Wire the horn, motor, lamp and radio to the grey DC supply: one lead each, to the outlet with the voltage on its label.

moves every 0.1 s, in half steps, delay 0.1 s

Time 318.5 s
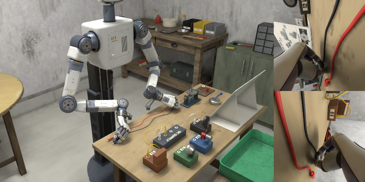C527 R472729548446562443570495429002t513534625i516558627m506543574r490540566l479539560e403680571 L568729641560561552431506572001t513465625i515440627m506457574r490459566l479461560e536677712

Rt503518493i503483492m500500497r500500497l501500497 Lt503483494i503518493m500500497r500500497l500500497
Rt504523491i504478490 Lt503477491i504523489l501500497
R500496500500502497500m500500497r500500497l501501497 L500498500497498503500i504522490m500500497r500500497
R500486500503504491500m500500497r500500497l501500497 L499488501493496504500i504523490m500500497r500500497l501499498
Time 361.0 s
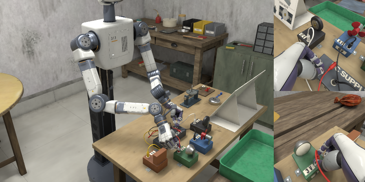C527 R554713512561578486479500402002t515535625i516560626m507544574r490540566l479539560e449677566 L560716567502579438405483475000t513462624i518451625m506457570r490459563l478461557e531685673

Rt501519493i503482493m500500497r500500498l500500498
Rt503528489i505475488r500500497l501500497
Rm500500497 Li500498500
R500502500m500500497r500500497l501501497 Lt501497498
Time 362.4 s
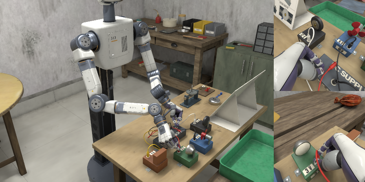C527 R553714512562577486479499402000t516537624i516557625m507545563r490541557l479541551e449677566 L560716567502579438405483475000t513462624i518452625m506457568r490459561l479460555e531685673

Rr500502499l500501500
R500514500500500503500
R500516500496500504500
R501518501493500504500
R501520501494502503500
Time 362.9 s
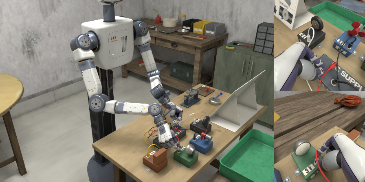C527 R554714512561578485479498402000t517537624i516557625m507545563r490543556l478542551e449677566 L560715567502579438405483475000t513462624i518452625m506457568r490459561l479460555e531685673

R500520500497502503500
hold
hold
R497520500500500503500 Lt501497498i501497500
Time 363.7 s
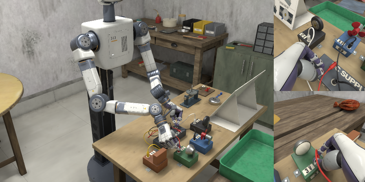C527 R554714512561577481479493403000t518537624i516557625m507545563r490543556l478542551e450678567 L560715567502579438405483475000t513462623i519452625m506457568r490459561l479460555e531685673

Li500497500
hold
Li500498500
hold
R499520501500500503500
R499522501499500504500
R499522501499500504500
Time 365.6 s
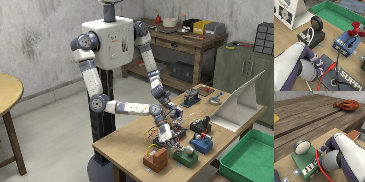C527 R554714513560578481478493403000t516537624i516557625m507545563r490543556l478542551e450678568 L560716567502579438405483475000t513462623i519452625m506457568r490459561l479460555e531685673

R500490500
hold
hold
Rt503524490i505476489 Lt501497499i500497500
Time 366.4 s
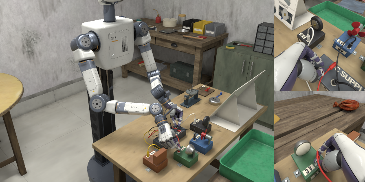C527 R554713512560578481478493403002t514535624i516558625m507545566r490541560l478541554e450678568 L560716567502579438405483475002t513467623i519443627m506457572r490460563l478461557e531685673

Rt501493501m499500503r500500504 Lt501503500i498495499r500500502
Rt500497500i499502500m499500502l500500502 Lt501500500i498500499
Rt500500501m500500502 Lt501499500
R499498501t500501500i500499500m500500502l500500501 Lt500499500
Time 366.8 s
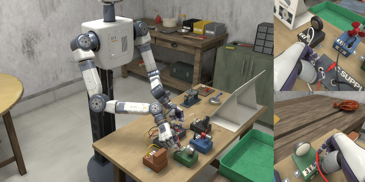C527 R554713512560578481478493403013t515527624i515566625m506544571r490540566l479539559e450678567 L560716567502579438405483475011t514472624i516435626m506457575r490460565l478461560e531685673

R494484503m500500502 Lt500498500i499500500
R489466503m500500502e487498490 L500498500501502499500
R479446505501502501500m500500502e478494474 L500492500504506496500
R468430508501504501500e468490464 L499484499505514491500
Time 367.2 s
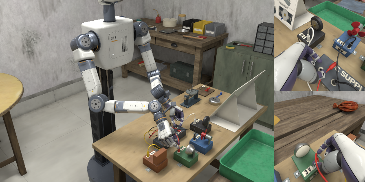C527 R552708513560578481478493403011t515529624i515566625m506544573r490540566l478539560e448678567 L560715567502579439404484476010t515470624i515435626m506457575r490460566l478461560e532685673

R451418514503504500500e461498477 L499474499510524487500
R432420518504504501500e452508495 L499466499512532481500
R414434520504506501500e441512501 L497462500517538477500
R400452520503506503500 L493460499519544474500t500499501
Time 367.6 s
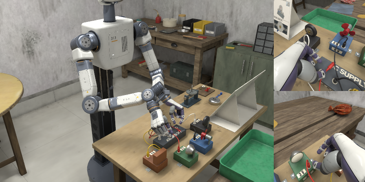C527 R541693516559579481475495403011t515528624i515566625m506544574r490540566l478539560e441678563 L560710567500583444400495493009t515470624i515435626m506457575r490460566l478461560e537683674

R393472522503506503500 L490464499521546473500
R387486522504506501500 L487468499519548471500
R384498522504506501500e398504513 L487472499519548471500
R386504524504506501500e393496513 L486476500521546473500
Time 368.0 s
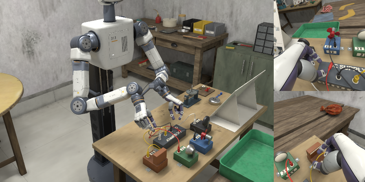C527 R519687520557579480471497404011t515528624i515566625m506544574r490540566l478539560e424680564 L558703567501590457404513525009t515469625i515435626m506457575r490460566l478461560e546679675

R386506524503506503500e390488516 L483480500521546473500
R390500522503506503500 L482484499521546473500
R401496519504504501500 L482488502521546473500e544468501
R423492517504504501500 L482492502521546473500e542468499
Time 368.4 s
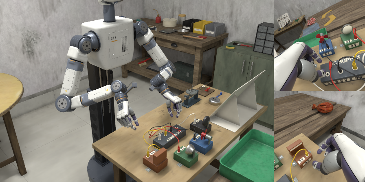C527 R497687524556581480468498405011t515528624i515566625m506544574r490540566l478539560e403678567 L554700567507595470421524557008t515469625i515435626m506457575r490460566l478461560e555673676

R445490511 L482498502521548473500e540468499
R466490506501502501500 L482504502519548474500e535470498
R484494502 L480506500519546474500e532470495
L482508502518546473500
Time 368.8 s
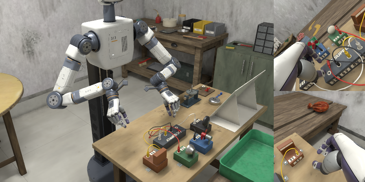C527 R487686526555581480466500406011t515528624i515566625m506544574r490540566l478539560e391674569 L551699568518596479450527582008t515469625i515435626m506457575r490460566l478461560e563667675

L482512502519546471500
L484516502521546473500
L483520500521546473500
L484524502521548473500
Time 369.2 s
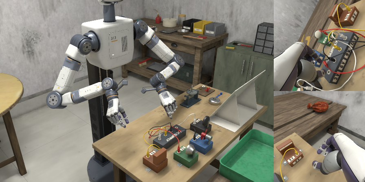C527 R487685527555581480466500406011t515528624i515566625m506544574r490540566l478539560e390674569 L548702569531594485484521596008t515469625i515435626m506457575r490460566l478461560e568662674

L484528502521546473500
L490528502519544474500e522470480
L490528502517540477500
L494528500514532483500
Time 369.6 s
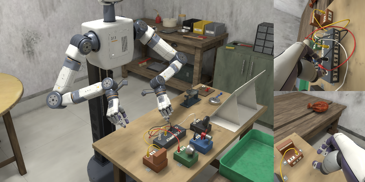C527 R487686526555581480466500406011t515528624i515566625m506544574r490540566l478539560e390674569 L546707569544589486518507598008t515469625i515435626m506457575r490460566l478461560e572657670

L496528502508518491500
L499522501504508496500
L499514501
hold
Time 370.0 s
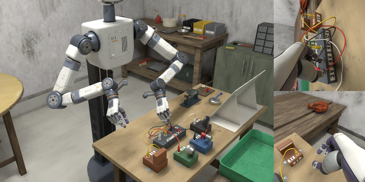C527 R487685526555581480466500406011t515528624i515566625m506544574r490540566l478539560e391674569 L545712569548586485529500596008t515469625i515435626m506457575r490460566l478461560e573655668

hold
hold
L506510500
L511522503
L511532503
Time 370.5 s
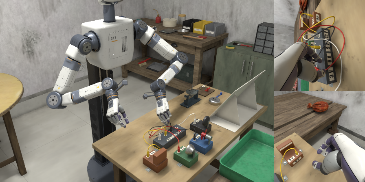C527 R487685526555581480466500406011t515528624i515566625m506544574r490540566l478539560e391674569 L546714569548587485529500596008t515469625i515435626m506457575r490460566l478461560e573655668

L506532503
L501528501
L500520500
L500512500
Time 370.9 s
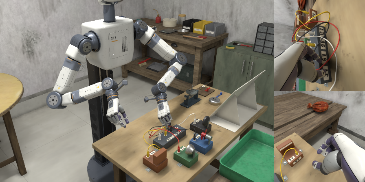C527 R487685526555581480466500406011t515528624i515566625m506544574r490540566l478539560e391674569 L547720570548587485529500596008t515469625i515435626m506457575r490460566l478461560e572657669

hold
hold
hold
Lt500494500i500504500
hold
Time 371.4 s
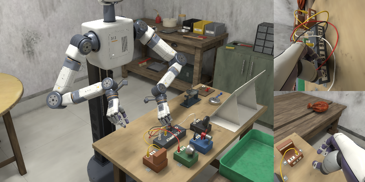C527 R487685526555581480466500406011t515528624i515566625m506544574r490540566l478539560e390674569 L547721570548587485529500596008t515469625i515435626m506457575r490460566l478461560e571658670

Lt500494500i500504500
Lt500494500i500504500
Lt500495500i500504500
Lt500494500i501505500
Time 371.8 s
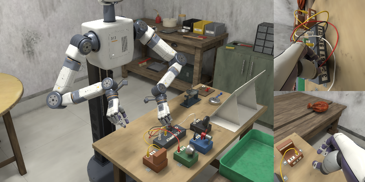C527 R487685526555581480466500406011t515528624i515566625m506544574r490540566l478539560e390674569 L547721570548587485529500596000t515461625i516440626m506457575r490460566l478461560e571658670

L500496500t500494500i501505500
L499488501500498500500t500494499i501506499
L497478503500494500500i501507499
L494466503500492500500i501507498
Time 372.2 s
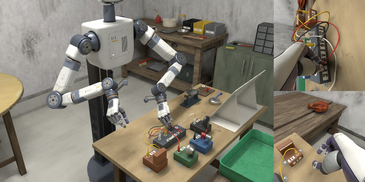C527 R487685526555581480466500406011t515528624i515566625m506544574r490540566l478539560e391674569 L547719570548587486529500596000t515457625i516444627m506457575r490460566l478461560e571657670

L493454504500488500500t501492498e507490493
L494444506501484499500t501485495i502513495m500500497r500499498l501500498
L495440509500480497500t502479493i503519493r500500497
L495440511500478497500t502478492i503521492m500500497r500500497l501500497
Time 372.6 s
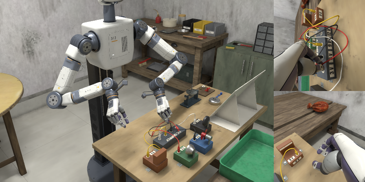C527 R487685526555581480466500406011t515528624i515566625m506544574r490540566l478539560e391674569 L546709571550586490520500598000t515457625i516444626m506456573r490460564l479461558e572656669

L495442517501474496500m500500497r500500497
L493448521501470496500m500500497r500500497l501500497
L493458524501466496500m500500497r500500497
L495472528501464496500m500500497r500500497l500500498e484512479
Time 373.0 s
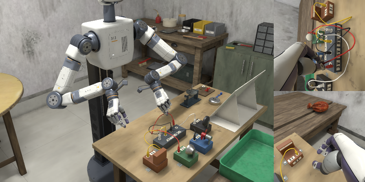C527 R487685526555581480466500406011t515528624i515566625m506544574r490540566l478539560e390674569 L545698575552585500501500600000t518457626i521445627m506456569r490460561l479461555e571657666

L499488533501462496500m500500497r500499497l500500498e481514482
L499504535501462496500m501500497l500499498
L499516538501464496500m501500497
L499522538501466496500r499499499l500499499
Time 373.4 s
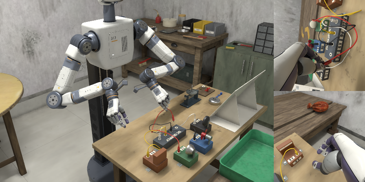C527 R487685526555581480466500406011t515528624i515566625m506544574r490540566l478539560e390674569 L544697582552584514475499597000t518457626i521445627m506456565r491459558l479460553e567660663

L499528538501468496500m500499498l500499499
L499528533501472496500r499499499
L499522527501478496500r500499499l500499499
L500516520500484497500r500498499
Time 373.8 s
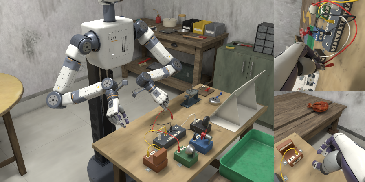C527 R487685526555581480466500406011t515528624i515566625m506544574r490540566l478539560e390674569 L544702590550583525455500590000t518457626i521445627m507455563r490458557l478459552e563665664

L500510511501490499500
hold
hold
L500500500
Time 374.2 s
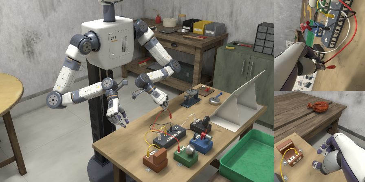C527 R487685526555581480466500406011t515528624i515566625m506544574r490540566l478539560e390674569 L544703592550582529450500587000t518457626i521445627m507455563r490457556l478458551e561667664

hold
hold
hold
hold
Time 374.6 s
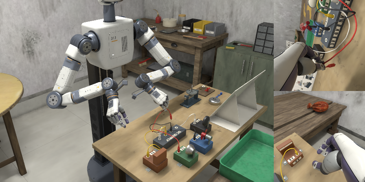C527 R487685526555581480466500406011t515528624i515566625m506544574r490540566l478539560e390674569 L544703592550582529450500587000t518457626i521445627m507455563r490457556l478458551e561667664

hold
hold
hold
L499508504500496497500
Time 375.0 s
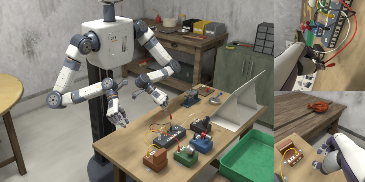C527 R487685526555581480466500406011t515528624i515566625m506544574r490540566l478539560e390674569 L544703592550582529450500587000t518457626i521445627m507455563r490457556l478458551e561667664

L497516506501492496500
L490526507503488494500
L486530506504484493500
L482534502505482491500
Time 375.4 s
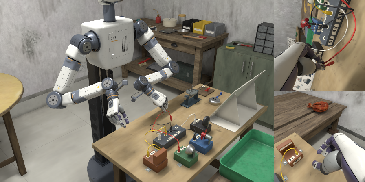C527 R487685526555581480466500406011t515528624i515566625m506544574r490540566l478539560e390674569 L543707594550580533445500583000t518457626i521445627m507455563r490457556l478458551e558669663

L476534493507484493500
L469534484507490493500e448524470
L466536478507494493500e444526471
L466540475505496491500
